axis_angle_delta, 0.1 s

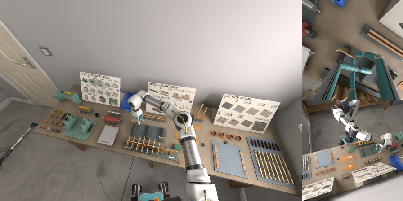R 645 75 68, 1 0 -100, -27 -96 0, 41, tips 0 53 154, 12 7 199, -11 6 199. Camera 113 -8 1030, 62 -4 -78, -6 -100 0

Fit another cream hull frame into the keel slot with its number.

position: 0.0 0.0 0.0; rotation: 0.93 0.33 -0.13 0.1; gripper: 3.3; thumb: 0.0 0.0 0.0; index: -0.7 -0.4 -0.2; middle: 0.7 -0.4 -0.2
